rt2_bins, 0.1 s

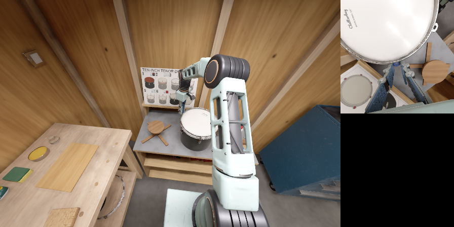R 618 123 219, 0 0 -100, -86 51 0, 22. Base. Camera 0 144 808, 70 7 -71, 11 -99 0

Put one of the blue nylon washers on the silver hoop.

0 128 128 131 128 128 128 202 128 128 128
